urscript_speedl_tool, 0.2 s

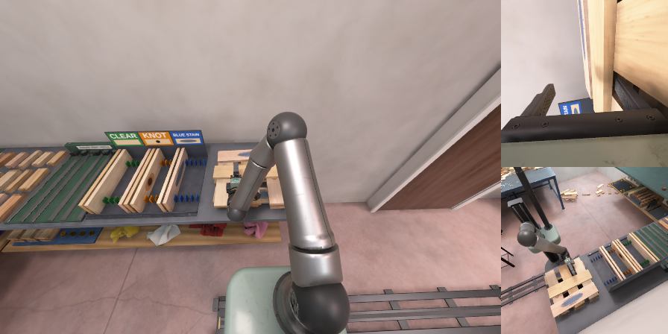R -67 630 523, -6 17 98, 1 98 -17, 96. Base. Camera 738, 0 74 67, 100 0 0

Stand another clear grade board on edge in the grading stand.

speedl(in_tool([0.001, -0.007, 0.066, 0.00, 0.00, 0.00]), a=5)
rq_move(32)
set_base([0.000, 0.000, 0.00])
